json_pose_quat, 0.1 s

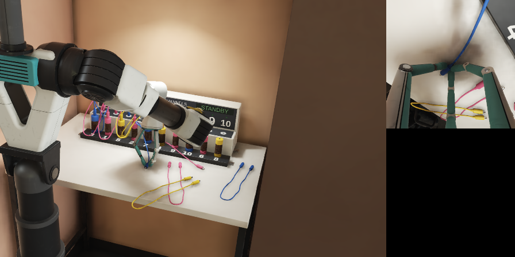R 492 -177 9, -26 -4 -96, 29 -96 -4, 5, tips 0 -15 197, 3 4 195, -5 4 197. Base. Camera -886 -646 864, 88 19 -43, 25 -97 8
{"arm": {"position": [0.492, -0.177, 0.009], "rotation": [0.001, -0.980, -0.150, 0.133], "gripper": 0.005, "thumb": [0.000, -0.015, 0.197], "index": [0.003, 0.004, 0.195], "middle": [-0.005, 0.004, 0.197]}, "base": [0.000, 0.000, 0.000]}

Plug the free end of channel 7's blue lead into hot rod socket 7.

{"arm": {"position": [0.490, -0.180, 0.028], "rotation": [-0.004, -0.980, -0.150, 0.134], "gripper": 0.032, "thumb": [0.000, 0.013, 0.187], "index": [-0.023, -0.013, 0.180], "middle": [0.026, -0.015, 0.179]}}
